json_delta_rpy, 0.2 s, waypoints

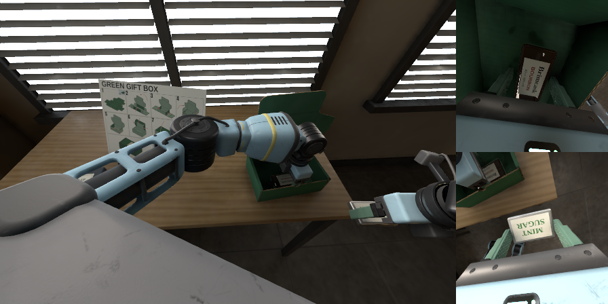R 435 -231 163, 25 10 -96, 37 -93 0, 84. L 560 -51 20, 1 1 -100, -84 -53 -1, 73. Base. Head 22 48. Camera 174 29 538, 62 25 -74, 37 -93 0

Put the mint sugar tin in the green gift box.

{"right": {"position": {"x": 0.2, "y": -0.4, "z": 0.1}, "rotation": {"roll": 0.0, "pitch": 0.0, "yaw": 0.5}, "grip": 0.74}, "left": {"position": {"x": 0.1, "y": 0.9, "z": 69.2}, "rotation": {"roll": 0.0, "pitch": -0.1, "yaw": 0.0}}, "base": {"forward": -0.1, "left": -0.6, "turn_left": 0.0}, "head": {"pan": -0.6, "tilt": -0.1}}
